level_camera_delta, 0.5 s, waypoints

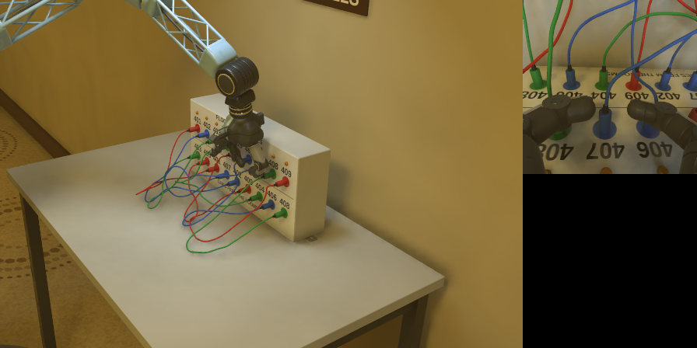R -15 724 1541, 11 98 17, -59 -7 80, 32, tips 0 -27 157, 30 123 159, 0 28 160, -30 125 157. Base. Camera 888, 1 43 90, 100 -3 0

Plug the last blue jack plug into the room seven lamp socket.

R501501498500500501526t500481503i500503497m500507501r500500500 B500500500
